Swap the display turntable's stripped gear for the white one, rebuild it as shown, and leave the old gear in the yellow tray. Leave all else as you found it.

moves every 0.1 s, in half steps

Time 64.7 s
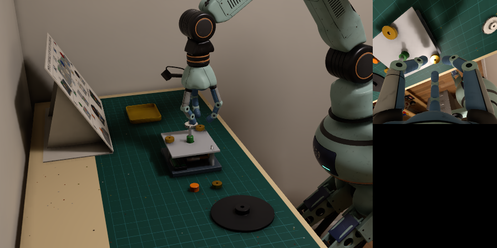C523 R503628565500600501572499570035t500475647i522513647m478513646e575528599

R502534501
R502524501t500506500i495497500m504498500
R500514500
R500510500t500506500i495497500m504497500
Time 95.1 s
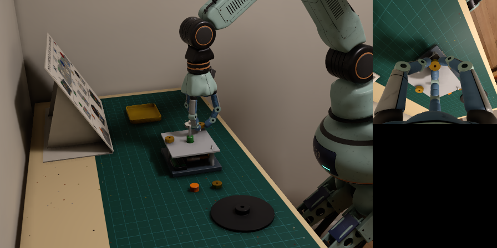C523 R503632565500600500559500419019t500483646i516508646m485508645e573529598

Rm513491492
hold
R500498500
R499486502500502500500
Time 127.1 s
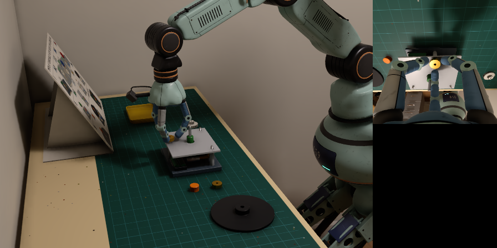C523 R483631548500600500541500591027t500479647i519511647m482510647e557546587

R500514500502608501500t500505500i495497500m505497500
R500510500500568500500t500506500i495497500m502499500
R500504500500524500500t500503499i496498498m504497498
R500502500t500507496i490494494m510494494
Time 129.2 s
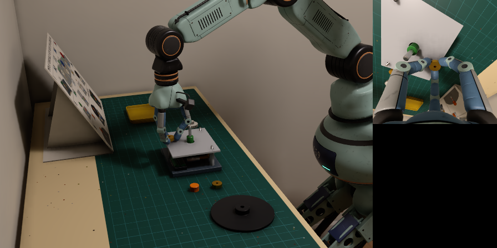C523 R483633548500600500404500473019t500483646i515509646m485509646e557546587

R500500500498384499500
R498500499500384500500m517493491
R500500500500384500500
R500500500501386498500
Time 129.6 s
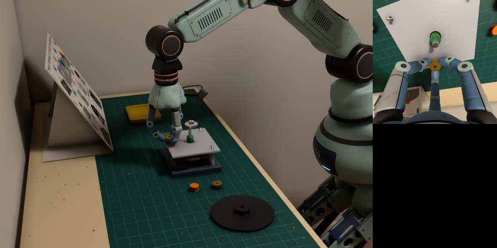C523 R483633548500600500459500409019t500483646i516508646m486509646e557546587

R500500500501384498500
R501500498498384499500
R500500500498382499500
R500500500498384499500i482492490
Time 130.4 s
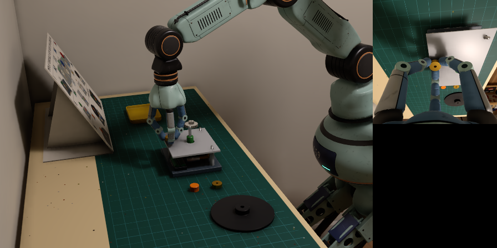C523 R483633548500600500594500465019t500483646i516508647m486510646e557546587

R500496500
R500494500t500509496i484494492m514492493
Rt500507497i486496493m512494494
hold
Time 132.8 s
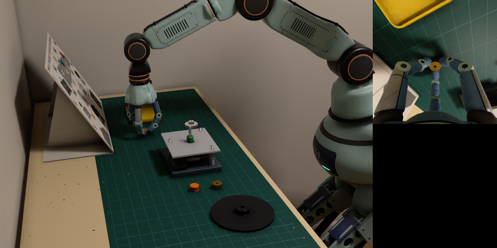C523 R462648594500600500577500436019t500483646i515509646m485510646e543557605

R500508500t500505498i489496495m510496496
R501504498t500502499i496499498m504498498
Rt500499500i501501500m499501500
R500504500t500497500i503502500m497502500
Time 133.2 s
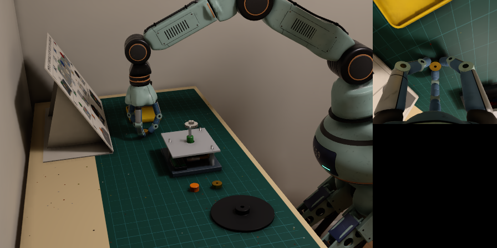C523 R462649594500600500577500436022t500482646i517510646m484510646e543557605

Rt500496500i503502500m497502500
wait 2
Rt500497501i502501501m498502501
Ri502501501m497502501
hold
Rt500497501i503502501
Rm497502501
hold
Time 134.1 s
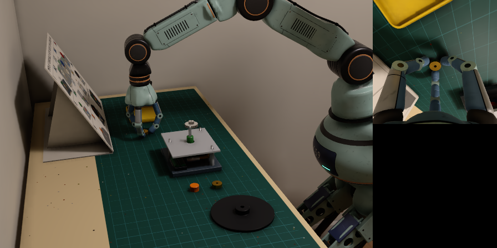C523 R462649594500600500577500436028t500478646i519511646m482512646e543557605

R501500498
R501482498500502500500
R505460494500504500500
R518440478500512500500t500501500i500499500m500499500
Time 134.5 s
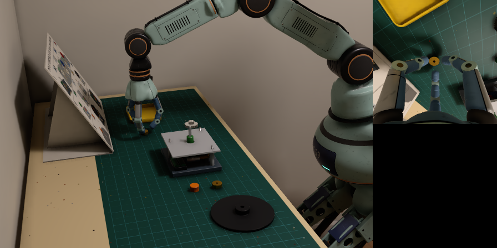C523 R463643593500600500575500434032t500476647i521513647m480513647e544555605

R533430460500522500500t500501500i499499500
R546434444500528500500
R553442435500532500500t500494500i504503500m495502500
R557452430501532498500t500482500i515509500m485508500
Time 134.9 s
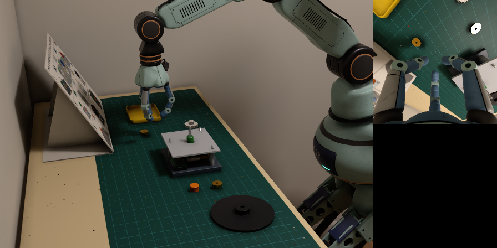C523 R473629581499600500559501419036t500474647i522513647m478513647e553545601

R560456427500534497500t500471500i525514500m475514500
R561460426498534499500t500465500i531518500m469518500
R562466427500532500500t500463499i534519499m466519499
R562474427500530500500t500471500i529516499m472516499
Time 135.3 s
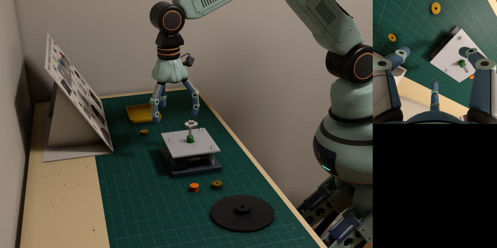C523 R486621564499600500537501407120t500431647i559534648m441534648e563537596

R557482430498526499500
R546494444500520497500t500492499
R532506461500514497500
R516508480
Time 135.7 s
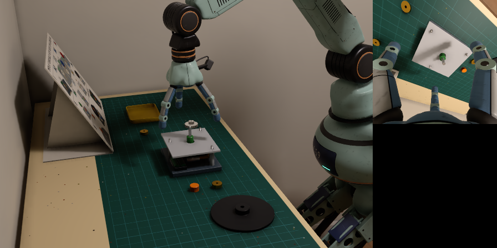C523 R495621553500600500524500403142t500419647i572541647m429541646e568534593

Rt500499500
R500500500500500500500
hold
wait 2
Rt500496498i504503498m496503498
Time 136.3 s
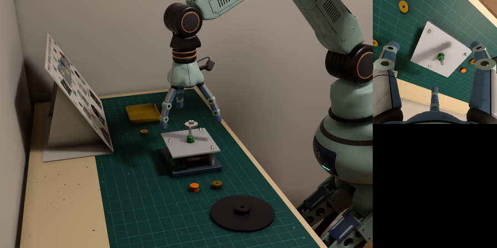C523 R495621553500600500524500403142t500418647i572541647m429541646e568534593

Rt500486492i512507493m487508493
Rt500478485i519512486m480512486
Rt500479483i520512484m480512484
Rt500486488m486508488
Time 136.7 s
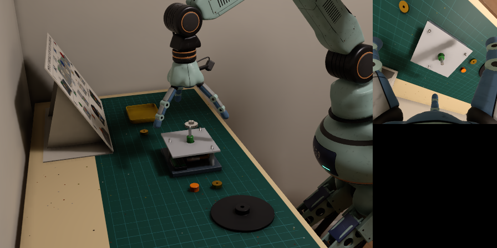C523 R495621553500600500524500403142t500395631i591553633m409553633e568534593

hold
hold
hold
Rt500506505i494497504m506496504
R500504500t500512510i489493508m512493508
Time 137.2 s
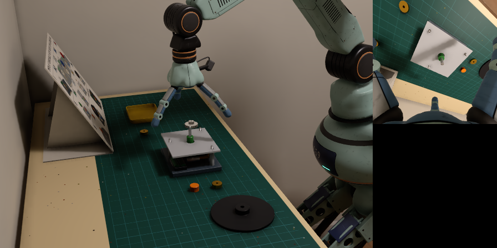C523 R495621553500600500524500403142t500394630i592553632m408553631e568534593

R500522500i490494507
R500544500t500514510i491494507m510494508
R500558500t500506504i494496505m509495507
R500560500t500505503i495497504m504498503
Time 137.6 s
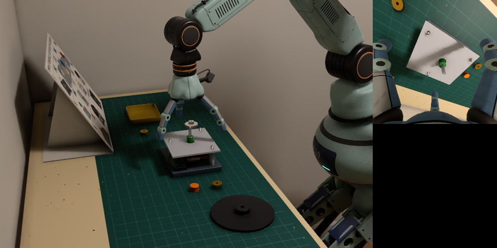C523 R495631553500600500524500403142t500408640i582547639m420546640e566536591

R500548500t500504502i495497504m504498503
R500532500t500503501i495497503m504498502
R500518500t500502501i496498503m503498502
R501510498t500502501i495498503m503498502
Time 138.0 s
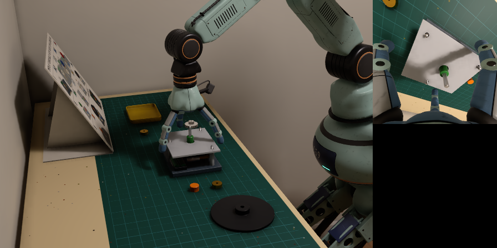C523 R495637553500600500524500403142t500411642i577544643m424544643e564538590

R501506498t500501502i496498503m502499502
R500502500t500502502i495497503m502499502
Rt500503502i495497502m503498502
Rt500505503i495497502m504498503
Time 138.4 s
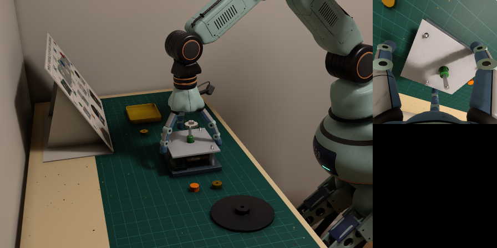C523 R495637553500600500524500403142t500414644i571541646m426543645e564538590

Ri496498500m504498502
Rt500504502i499500500m504498501
R500500500t500505501m505497501
Rt500505500m501499500
Rt500505500
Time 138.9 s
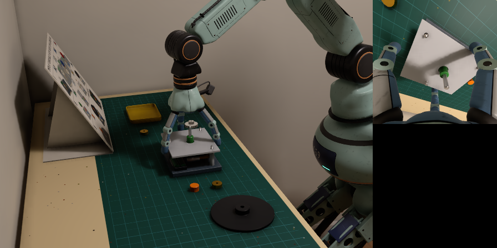C523 R495637553500600500524500403142t500422647i570540646m430540646e564538590

R501500498t500504500
Rt500504500
Rt500503500
R501500498t500502500
R500500497t500502500
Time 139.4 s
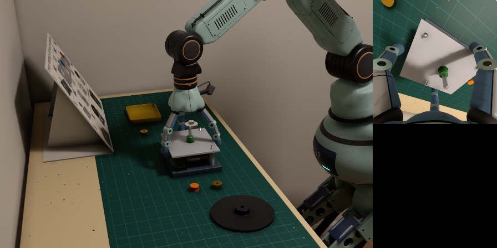C523 R495637552500600500524500403141t500427647i570540646m430540646e564538590

R500500497
Rt500501500
Rt500501501i493496503m507496503
Rt500508502i484491505m516491505
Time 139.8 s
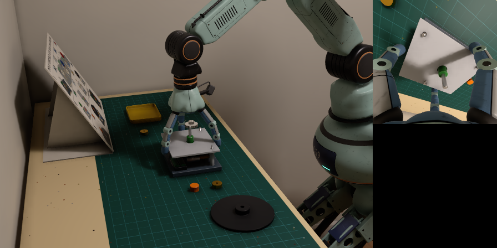C523 R495637552500600500524500403137t500429647i569539647m431539647e564538590

Rt500515503i475485506m525486506
Rt500514502i474486505m526487505
hold
Ri474490504m526489504
R500500500m526490504
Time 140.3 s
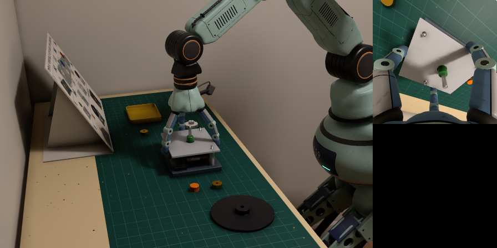C523 R495637552500600500524500403128t500435649i567535648m433535648e564538590

R500490500i474491504
R500478500m526491504
R500454500i473492504
R501432498
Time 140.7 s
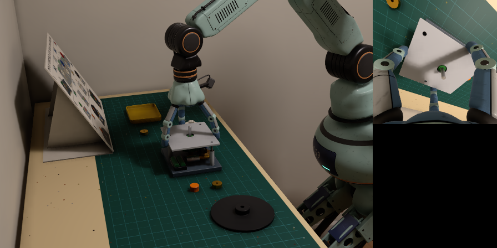C523 R495631552500600500524500403128t500435649i567535648m433535648e565537591

R501410496m526492504
R501400493
R505402484
R513414472i473493504m527492504
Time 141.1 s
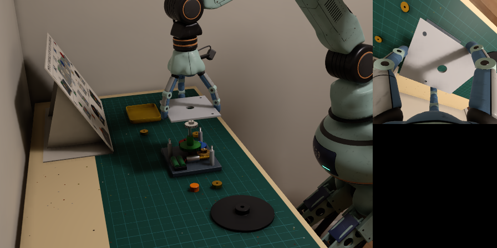C523 R496610549500600500524500403128t500435649i567535648m433535648e569533592

R521430455
R525452441
R532478426m527493504
R538498415i473493504
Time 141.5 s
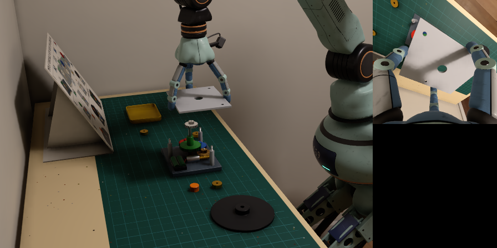C523 R502602535500600500524500403128t500435649i567535648m433535648e571533588

R541518409
R541534412
R538544415i472494504m527493504
R537550419
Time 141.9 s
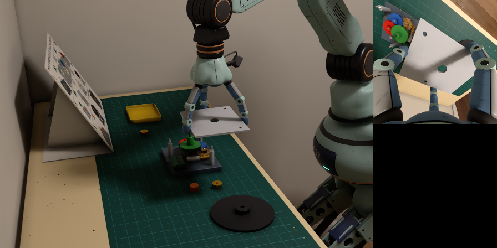C523 R511610516500600501524501403128t500435649i567536648m433535648e571538578

R536558421m528494504
R535562423
R534568427
R532568433
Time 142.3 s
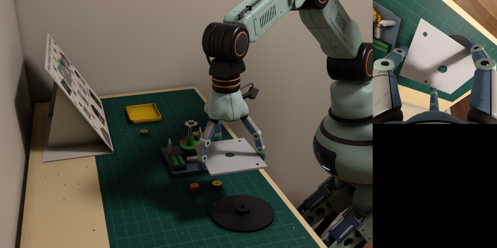C523 R518624499500600501524501403128t500436649i567536648m433536648e571546567

R531572437
R526570443t500508501
R518560463499500502500
R509546479
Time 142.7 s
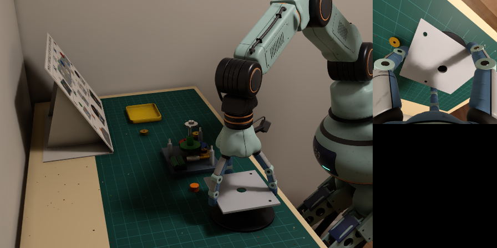C523 R522639489500600501524501403128t500436649i567536648m433536648e570555558

R505524491
Rt500507500
Ri472494504m529494504
hold
R500502500
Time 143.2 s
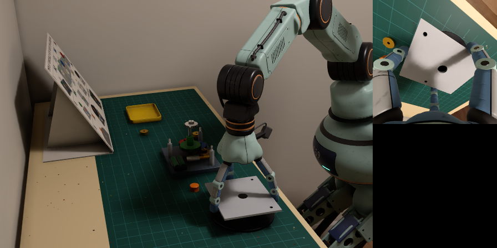C523 R523641488500600500524500403128t500436649i567536648m433536648e570556557

R500512500
R502524501498500499500t500506501
R502524501i471494504
R500516500
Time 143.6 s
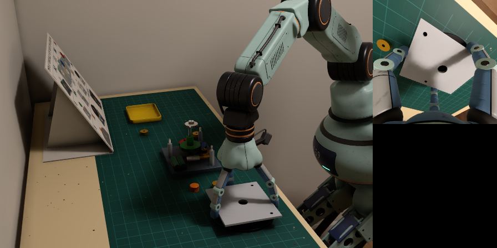C523 R523645488500600500524500403128t500436649i567536648m433536648e569557557

R500510500
R500508500t500505501i478495504m522495504
Rt500502500i493499502m507498502
Rt500499500i501501500m499501500
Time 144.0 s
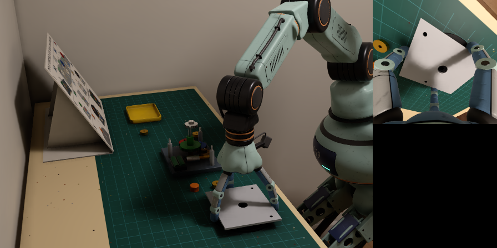C523 R523646488500600500524500403131t500435649i569537647m432537647e569558556

Rt500497500i502502500m497502500
Rt500495501i504502499m496502499
Rt500483497i508506495m492506495
Rt500484496i508506495m493506495
Rt500487496i503503498m498504498
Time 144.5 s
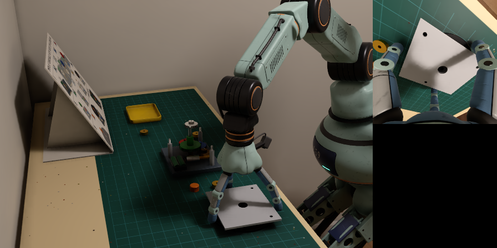C523 R523647488500600500524500403142t500420647i576542644m424542644e569558556

Ri499501501
hold
Rt500499499
hold
hold
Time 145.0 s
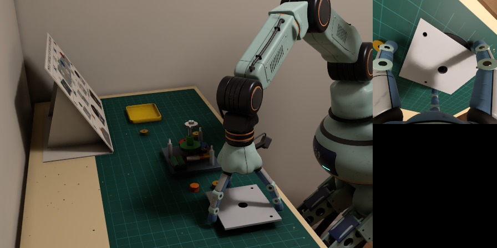C523 R523647488500600500524500403142t500415644i575543645m425543644e569558556

hold
R500488500
R500474500
R500464500
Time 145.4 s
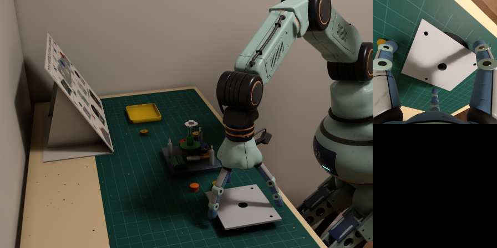C523 R523643488500600500524500403142t500415644i575543645m425543644e570557557

R500464500
R500478500
R500492500
hold
hold
